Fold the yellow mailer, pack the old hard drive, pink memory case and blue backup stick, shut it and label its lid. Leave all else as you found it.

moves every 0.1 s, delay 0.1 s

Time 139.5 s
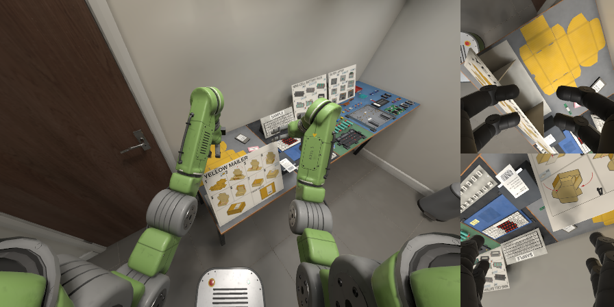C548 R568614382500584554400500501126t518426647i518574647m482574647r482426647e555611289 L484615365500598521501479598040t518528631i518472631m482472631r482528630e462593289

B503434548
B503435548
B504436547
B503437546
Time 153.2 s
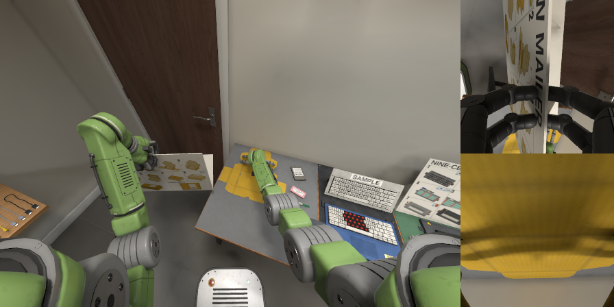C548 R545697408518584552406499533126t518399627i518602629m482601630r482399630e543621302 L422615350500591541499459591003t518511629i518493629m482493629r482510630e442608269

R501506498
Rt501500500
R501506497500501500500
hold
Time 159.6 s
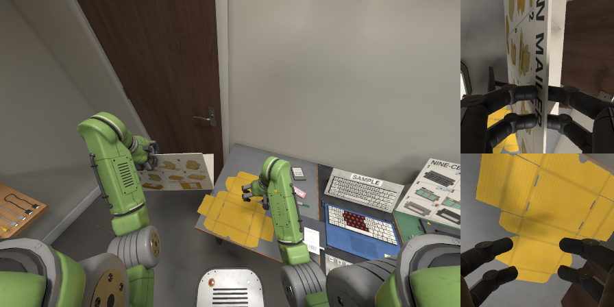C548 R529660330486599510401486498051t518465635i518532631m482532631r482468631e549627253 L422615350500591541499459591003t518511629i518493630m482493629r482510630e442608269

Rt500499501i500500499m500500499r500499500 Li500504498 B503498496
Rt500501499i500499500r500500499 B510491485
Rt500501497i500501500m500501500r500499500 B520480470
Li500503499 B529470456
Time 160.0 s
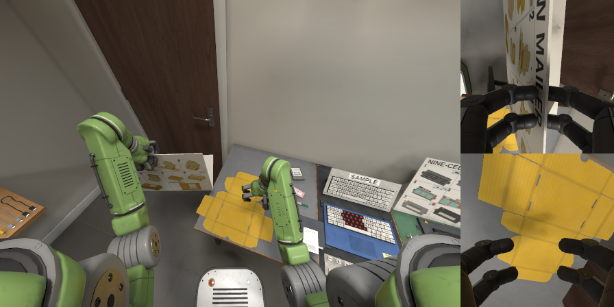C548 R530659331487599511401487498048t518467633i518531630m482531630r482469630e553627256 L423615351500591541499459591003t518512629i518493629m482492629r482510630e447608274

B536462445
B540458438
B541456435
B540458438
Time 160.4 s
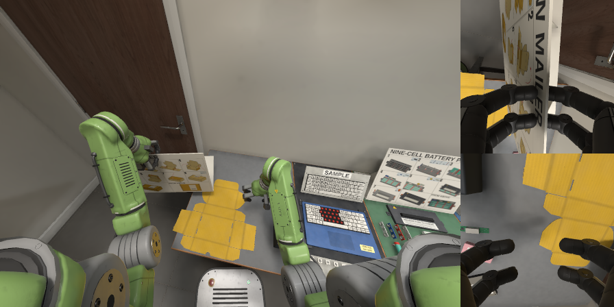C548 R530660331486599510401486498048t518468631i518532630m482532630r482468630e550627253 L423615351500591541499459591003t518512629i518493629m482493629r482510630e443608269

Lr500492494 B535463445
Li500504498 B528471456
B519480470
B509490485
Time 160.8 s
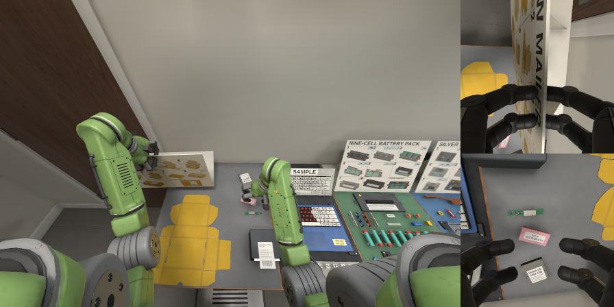C549 R528660329486598510401486498048t518468631i518532630m482532630r482468630e547627250 L422615349499591540499460591002t518511629i518493630m482493629r482510629e441608267

hold
hold
hold
Lm500506497
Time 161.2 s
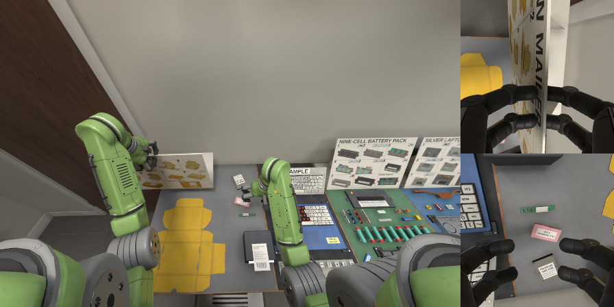C548 R528660330486598511401486498048t518468631i518532630m482532630r482468630e548627252 L422615350500591541499459591002t518511629i518493629m482493629r482510630e442608269

hold
hold
hold
hold
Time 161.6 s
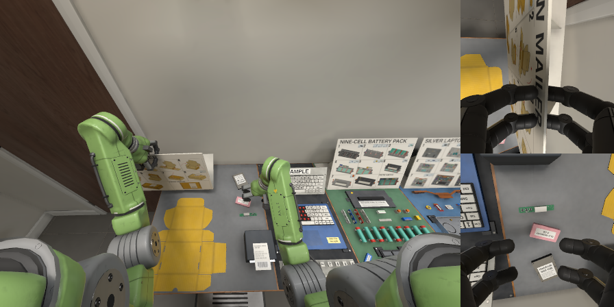C548 R529660331486599510401486498048t518468631i518532630m482532630r482468630e548627253 L422616351500591541499459591003t518511629i518493629m482493629r482510630e442608269

hold
L497513499495500500500
L495528501489500500500
L496531502488500500500
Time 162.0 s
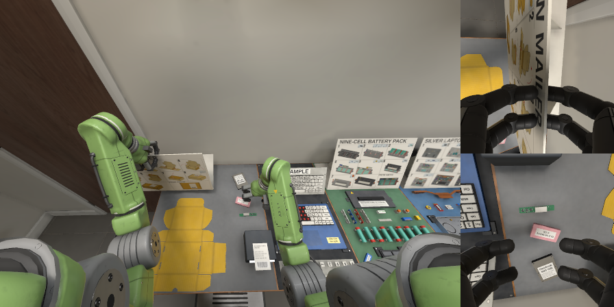C548 R529660331486598511401486498048t518468631i518532630m482532630r482468630e549627253 L422618351500592538499462592002t518511629i518493629m482493629r482510630e442608270

L498524502490500500500t500498499
L500516506493500500500
L500510511496500500500
L500508519i500503499
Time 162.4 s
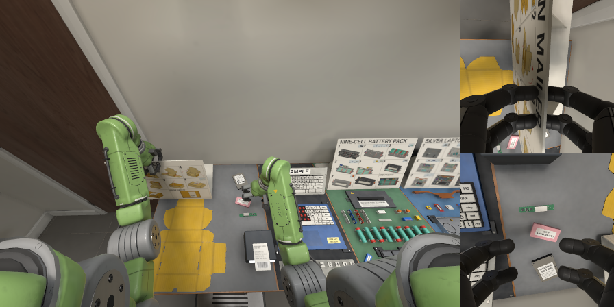C548 R529660330486598510401486498048t518468631i518532630m482532630r482468630e548627253 L420629353500598522499478598002t518511629i518493629m482493629r482510629e441606276

L499506527i500502500m500505498
L499507531t500497498
L499508532
L499509531
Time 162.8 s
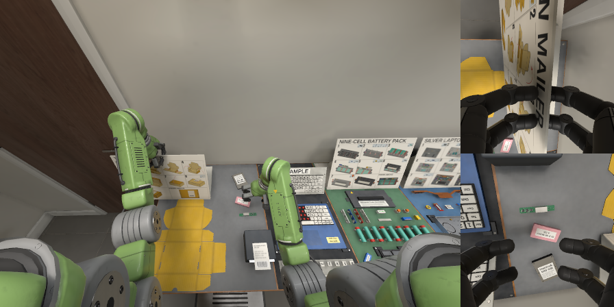C548 R529660331486598511401486498048t518468631i518532630m482532630r482468630e548627253 L420631363500598521499479598003t518512630i518493628m482493628r482511630e439605285

L500509529
L500508524
L500507519
L500506516
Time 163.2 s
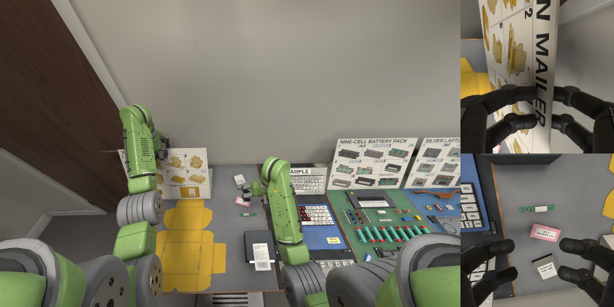C548 R529660330486599510401486498048t518468631i518532630m482532630r482468630e549627253 L420636376500598520499480598005t518513631i518493628m482493628r482513631e438604295

L501505514
L501505513t500494496i500502501m500504499r500488492
L500505512501500500500t500496497m500503499r500491494
L500504507t500499499i500501501m500501500r500497498
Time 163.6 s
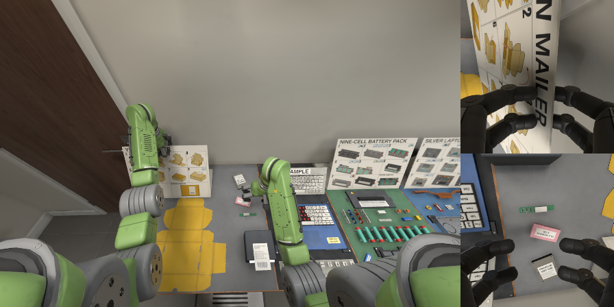C548 R529660330486598511401486498048t518468631i518532630m482532630r482468630e549627253 L420638382500598521499479598005t518513631i518492628m482493628r482513631e438604299

Lt500501500i500500501m500500501r500501500
Lt500501500i500499501m500499501r500501500
Lt500502500i500497501m500498501r500502500
Lt500502500i500496502m500496501r500502500
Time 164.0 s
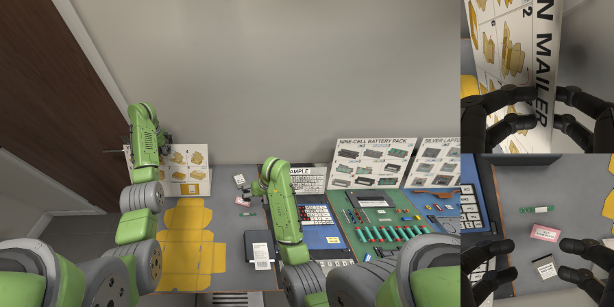C548 R529660331486598511401486498048t518468631i518532630m482532630r482468630e548627254 L420639385500598521499479598006t518515631i518493627m482493627r482515632e437603301

Lt500505499i500491501m500491501r500505499
Lt500508500i500485502m500485502r500508499
Lt500506500i500484502m500484502r500506499
Lt500503500i500487503m500486502
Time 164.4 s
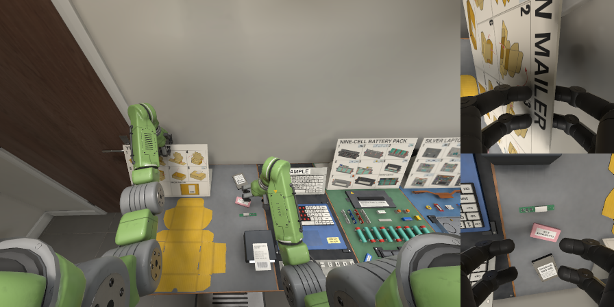C548 R529660330486599510401486498048t518468631i518532630m482532630r482468630e549627253 L420639385500598521499479598021t518520631i518484628m482484629r482519631e437603300

Li500497501m500497501
Li500502501m500502501
Li500504500m500504500
hold
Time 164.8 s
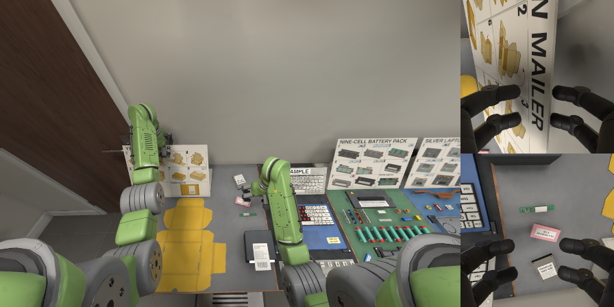C548 R529660330486599510401486498048t518468631i518532630m482532630r482468630e549627253 L420640384500598521499479598033t518524631i518475631m482475631r482523631e437604300

hold
hold
L501497499
L501488502
L500478505
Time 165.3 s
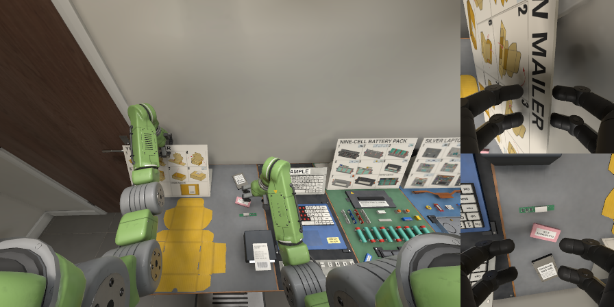C548 R529660330486599510401486498048t518468631i518532630m482532630r482468630e549627253 L420639384500598521499479598031t518523631i518477631m482477631r482523631e437603300

L500468504
L501462499
L501457495
L500458493
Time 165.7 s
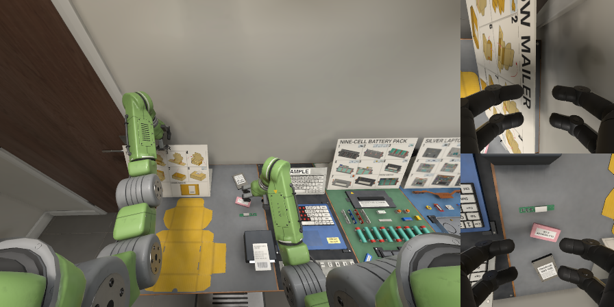C548 R529660330486599510401486498048t518468631i518532630m482532630r482468630e549627253 L420627386500598521499479598031t518523631i518477631m482477630r482523631e437596303

L500472494
hold
hold
hold
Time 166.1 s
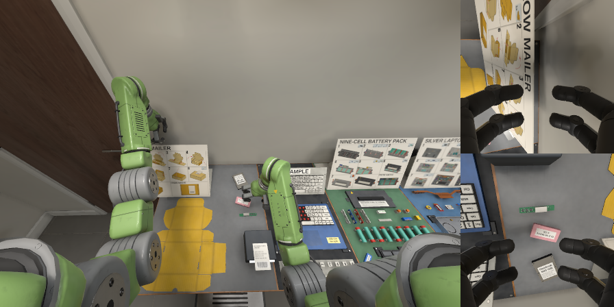C548 R529660330486598510401486498048t518468631i518532630m482532630r482468630e549627253 L420616384500598521499479598031t518523631i518477631m482477630r482523631e436589304

hold
R502502499 L510503479501491499500t500503500i500497500m500497500r500504500
R503503498 L519507459501483498500t500509500i500491500m500491500r500509500e514522465
R504503497e500501500 L524509449501480497500t500508500m500492500e517519454
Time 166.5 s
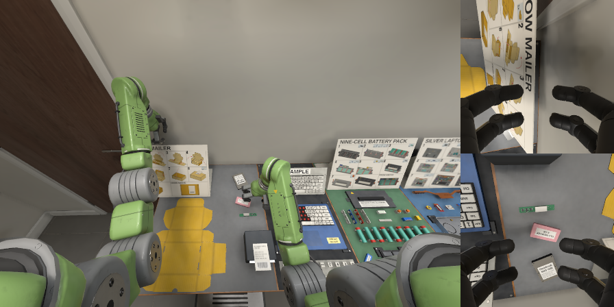C548 R529660330486599510401486498048t518468631i518532630m482532630r482468630e549627252 L421617381500598522494478597032t518524631i518476631m482476631r482524631e438591301

R505504498 L525510450501479497500e516517455
R505505499 L527515455500479496500
R504505500 L530521462499479495500
R503505500 L534526471498479494500
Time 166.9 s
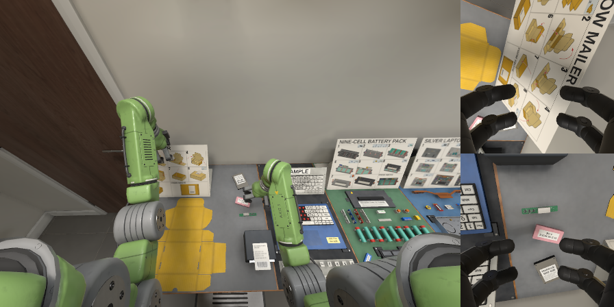C548 R530662331486598511401486498048t518468631i518532630m482532630r482468630e549628253 L432621362497597524464476590048t518532631i518468631m482468631r482532631e444601282

R503505500 L536531478496479494500
R503504499 L538534485491479494500
R504504499e500502499 L539536491486479494500e510499504
R504505499e501501498 L539536496485480495500
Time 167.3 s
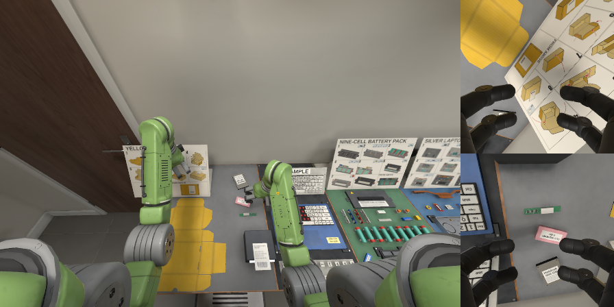C548 R532664331486598510401486498048t518468631i518532630m482532630r482468630e549629252 L447634352498598518436485576048t518532631i518468631m482468631r482532631e450610274

R504504499 L539535497487480495500
R503505498 L538535494491480495500
R503504499 L537533489493479496500
R503504498 L535531479495479497500
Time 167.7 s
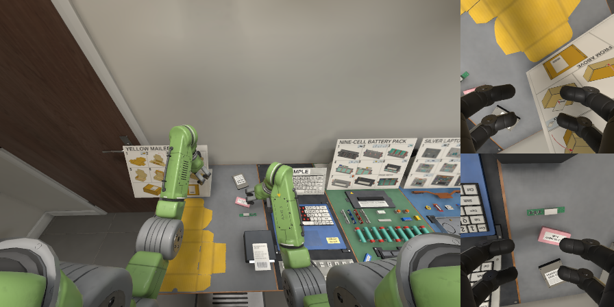C548 R533668330486599510401486498048t518468631i518532630m482532630r482468630e549630250 L465652349503600498414504551048t518532631i518468631m482468631r482532631e455616278

R503503498 L531527470496479497500
R503504498 L520525461495479496500
R503504499 L509523455495479496500
R503504499 L501523452495479497500
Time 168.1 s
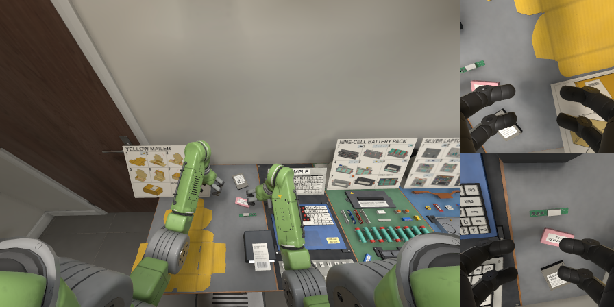C548 R535669330486598510401486498048t518468631i518532630m482532630r482468630e549631250 L476663338508599493403509524048t518532631i518468631m482468631r482532631e456624270

R503504499 L497521455495481497500
L497513471497488498500
hold
R500500500
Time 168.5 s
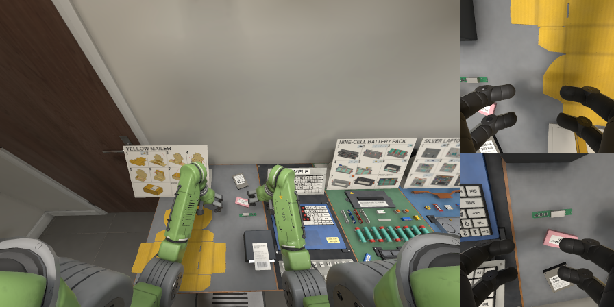C548 R536671330486598510401486498048t518468631i518532630m482532630r482468630e549631250 L477671321514599491401514498048t518532631i518468631m482468631r482532631e453632255

hold
hold
hold
hold
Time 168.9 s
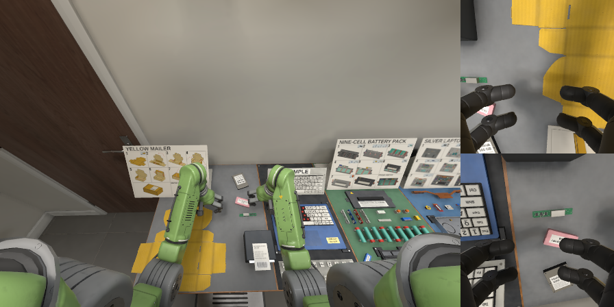C548 R536671330486598510401486498048t518468631i518532630m482532630r482468630e549631250 L476671321514599490401514498048t518532631i518468631m482468631r482532631e453632255

R499499499 L499500499
hold
hold
hold
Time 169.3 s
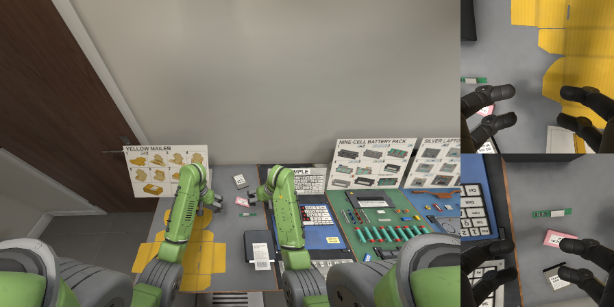C548 R536671330486598510401486498048t518468631i518532630m482532630r482468630e549631250 L476671321514599490401514498048t518532631i518468631m482468631r482532631e453632255

hold
B498502500
B493507500
R499499498 B486514499
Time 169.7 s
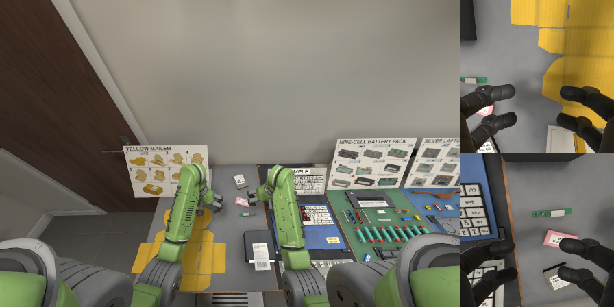C548 R536671330486598510401486498048t518468631i518532630m482532630r482468630e549631250 L476671321514599490401514498048t518532631i518468631m482468631r482532631e453632255

B478521499
B471528499
B464535499
B459540498
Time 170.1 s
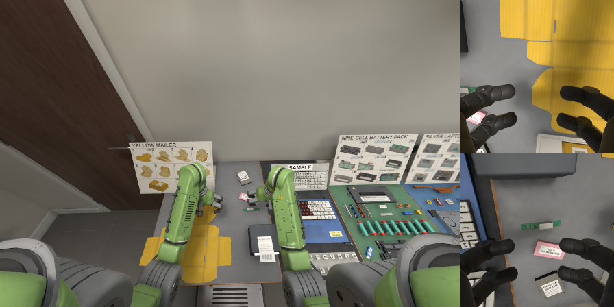C549 R535671329486598510401486498048t518468631i518532630m482532630r482468630e548631248 L475671320514599490401514498048t518532631i518468631m482468631r482532631e452632253

B456543498
B453546498
B451548498
B452547498
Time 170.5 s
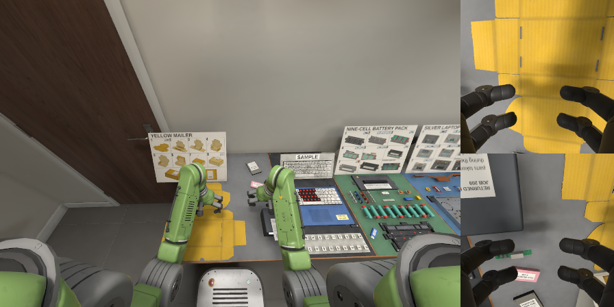C548 R536671330486598510401486498048t518468631i518532630m482532630r482468630e549631250 L476671321514599490401514498048t518532631i518468631m482468631r482532631e453632255

B453546499
B455544499
B459540498
B464535498
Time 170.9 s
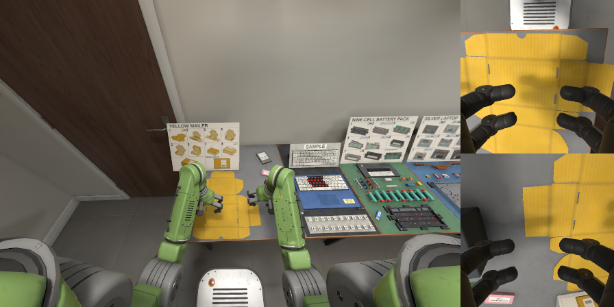C548 R536671331486599511401487498048t518468631i518532630m482532630r482468630e548631249 L477671321514599490401514498048t518532631i518468631m482468631r482532631e452632254

B469530499
B476524499
B483516499
B491509500
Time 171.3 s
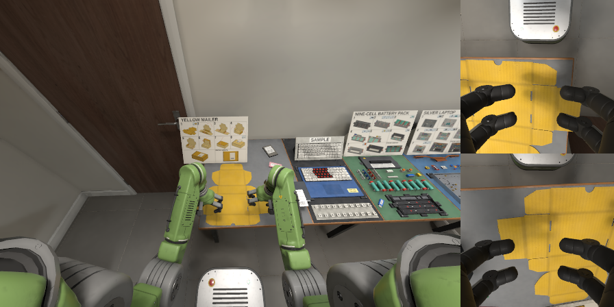C548 R536671331487598511401487498048t518468631i518532630m482532630r482468630e550631251 L477671322514599491401514498048t518532631i518468631m482468631r482532631e454632256

hold
hold
hold
hold
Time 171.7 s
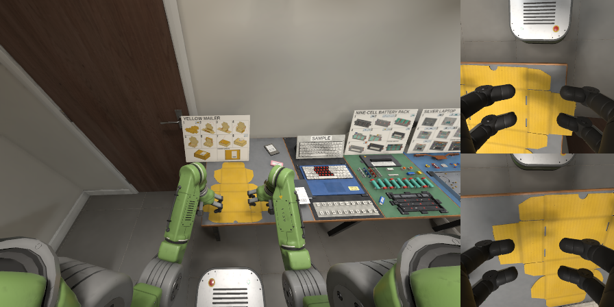C548 R536671331486598511401486498048t518468631i518532630m482532630r482468630e550631250 L477671321514599490401514498048t518532631i518468631m482468631r482532631e453632256

hold
hold
R499517496e500499500 L499517495e499508495
R501536495 L501536493500499500500
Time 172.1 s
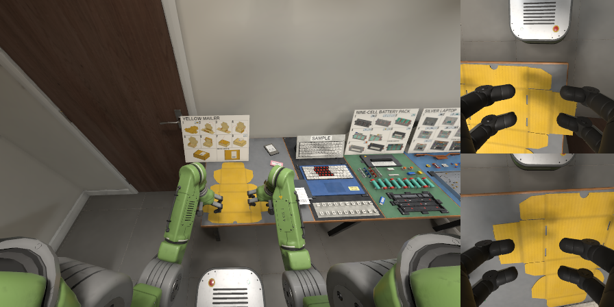C548 R536671330486598510401486498048t518468631i518532630m482532630r482468630e549631250 L476671321514599490401514498048t518532631i518468631m482468631r482532631e453632255

R502544493500499500500 L502544493
R502542494 L501541493
R501536495 L501535493
R500528496 L500527495
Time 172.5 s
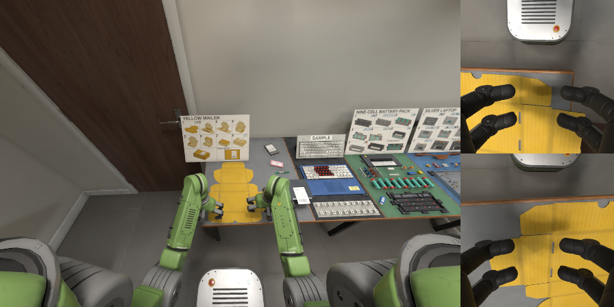C548 R536687328486599509401487497048t518468631i518532630m482532630r482468630e550634246 L476687318514598490401514497048t518532631i518468631m482468631r482532631e452639251

R500521497 L499521497
R500516498501500500500 L499517498500499500500
R500509499 L500509499
hold
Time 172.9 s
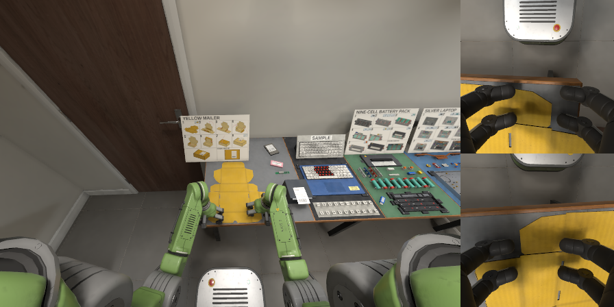C548 R536697328486599510401487497048t518468631i518532630m482532630r482468630e550636244 L477697317514598490401514497048t518532631i518468631m482468631r482531630e452641249

hold
R495501499 L505501499r500502502
R490500498 L509501499
R490500498 L510501499r500502503
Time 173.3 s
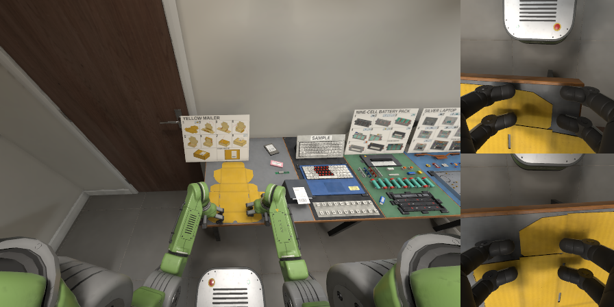C548 R536698328487599510401487497048t518468630i518532630m482532630r482468630e550636245 L477698318514599490401513496048t518532631i518468631m482468631r482531629e452641249

R493500499t500500501 L508500498
R496499499 L503500498
R499498499 L500500498499501500500r500497502
Rt500504500 L500502497499501507500r500495501
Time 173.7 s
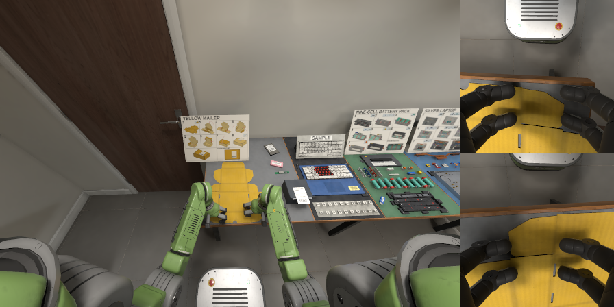C548 R533697328487599510401487496051t518465631i518532630m482532630r482468630e550636245 L480697318513599491401513496048t518532631i518468631m482468631r482536631e452641250

R500497500t500505500 L501504497499502513500
R499489500500503503500 L501504498499501510500r500495501
R497480500500506506500t500505498 Lr500495500
R492477500500509506500
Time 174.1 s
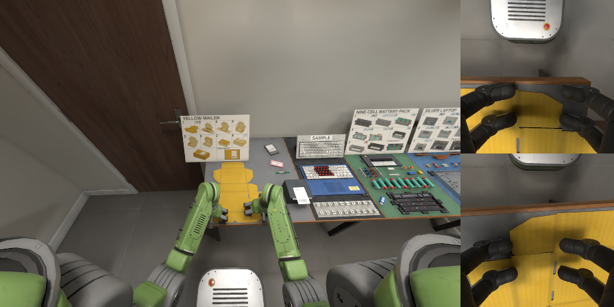C548 R533695327485598510401486498050t518466632i518532630m482532630r482468630e550636244 L480698318500600490400500498048t518532631i518468631m482469630r482535632e453641251

R487479501500513504500t500506498 Lm500499501r500494499
R482483501500516503500 Lr500493499
R479487502501517504500t500505500
R478494501502518506500 Lr500493499
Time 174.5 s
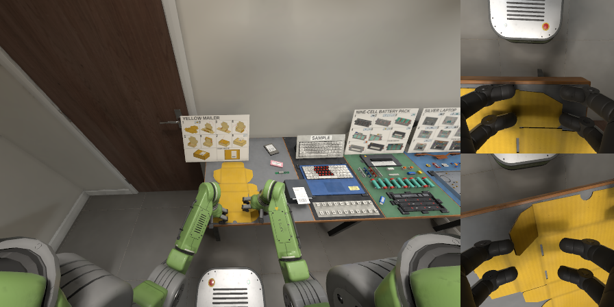C548 R529686329482597514403480515048t518468630i518532630m482532630r482468630e550635244 L479698318500600490400500497048t518532631i518468631m482468630r482535632e453641252

R479498502503518508500 L500501498499501499500r500492498
R480506500503515507500t500500501 L499501498500500492500
R481515500502512505500t500499501 L497500499500499486500m500500502
R485523499501507503500t500498501 L497499499500499489500m500500501
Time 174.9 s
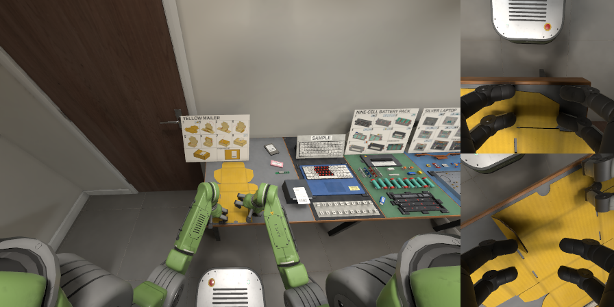C548 R518687329477595523413470539045t518471631i518532630m482532630r482468630e551637241 L479698318508599490400507497048t518532631i518468631m482467631r482529630e452641250

R490526499t500497500 L499500499r500499500
R495517499t500497500 L504500499m500501499r500501500
Rt500497500 L508499498r500502501
R500504498t500497502 L506491498499502498500r500501501
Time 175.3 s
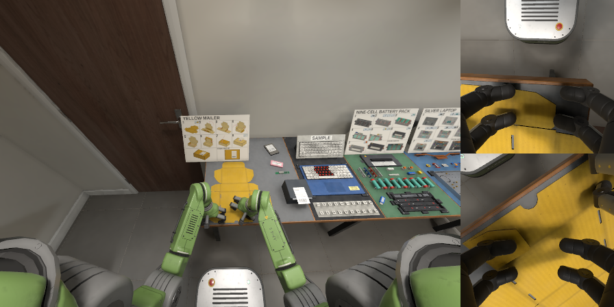C548 R515694330477594524415468543046t518470629i518532630m482532630r482468630e551638241 L480698318514599491401514497048t518532631i518468631m482468631r482530630e452641249

Rt500497503 L503482498499505495500
L505477498500509495500
L509478497500512496500
L515482497499516496500
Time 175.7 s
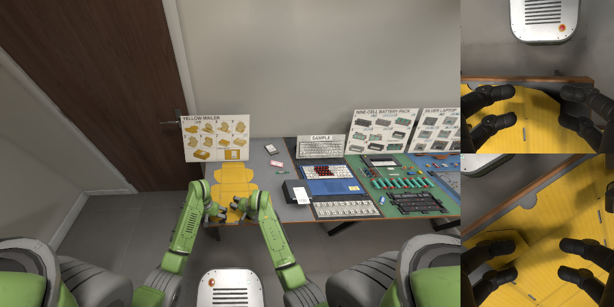C548 R515694330477594524415469543047t518469629i518532630m482532630r482468630e551638241 L482690317518598489402519505048t518532631i518468631m482468631r482535631e453640250

L519487497499518496500r500494499
L520492498498518494500
L521499497496518493500r500494501
Rt500498502 L521506499497517493500
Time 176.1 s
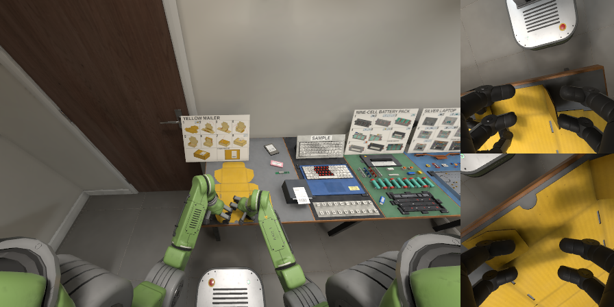C548 R515694330477594524415469542047t518469630i518532630m482532630r482468630e551638242 L488686316521596484407524526048t518532631i518468631m482468631r482531630e454638254

L519513500498514494500r500499500
L514521499499508497500
Rt500498503 L509525499r500501501
L504517499r500502501
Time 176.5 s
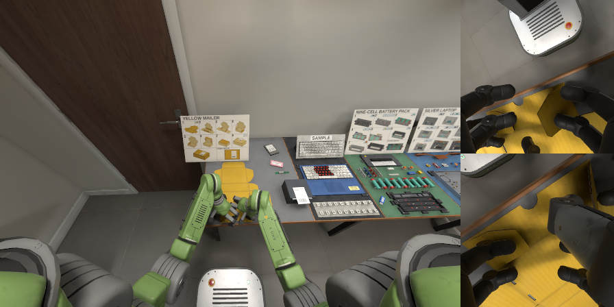C548 R515694330477594524415469543046t518470629i518532630m482532630r482468630e551638241 L496691315523594476415532543048t518532631i518468631m482468631r482528630e456639258

L501506500r500503501
L500502499r500504502
Lr500505502
Lr500505502
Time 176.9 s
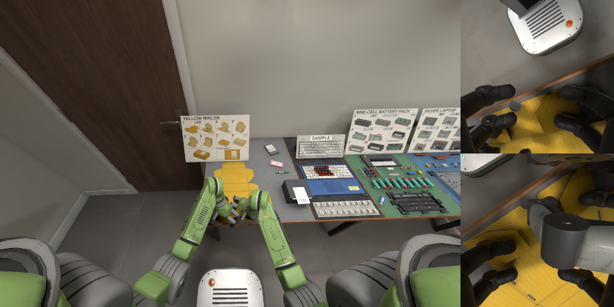C548 R515694330477594524415469542046t518470630i518532630m482532630r482468630e551638242 L497695316524594477415532543048t518532631i518468631m482468631r482528629e456640259

R500500499 L499498500r500506503
R502482499 L497479500r500507503
R504463499 L496460500499499500500
R501456503501496499500t500499499 L500455504500495501500r500501500
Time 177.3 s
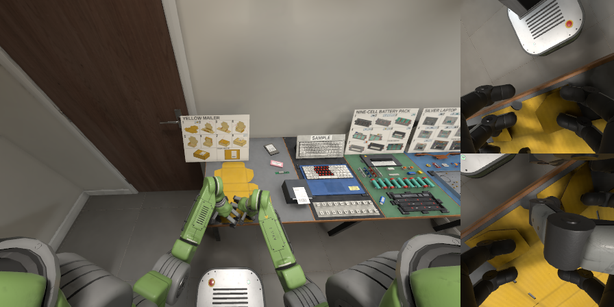C548 R515692329477594524415468543047t518469632i518532630m482532630r482468630e551638241 L497692315524594476415532543048t518532631i518468631m482468631r482533632e456639258

R497462507500491497500 L504463510501491503500r500498499
R494474513498487496500 L506475518501487504500r500497499
R496485520497484495500 L502486525501484505500
R509495528498484494500 L488496533501484506500
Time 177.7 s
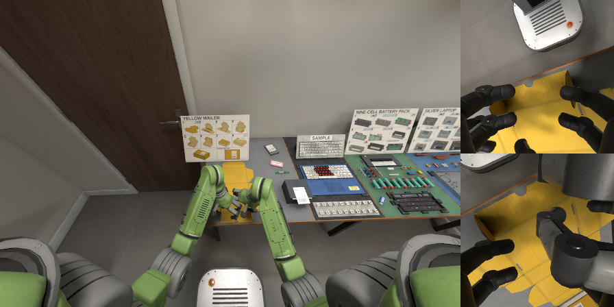C548 R514676333477595521410471533048t518468631i518532630m482532630r482468630e549635248 L498676320523595481410529532048t518532631i518468631m482468631r482533631e458635263

R521501530499486494500 L476501537501486506500
R518501519500491497500 L479502525500491503500
R508500505501496499500
Ri500499501
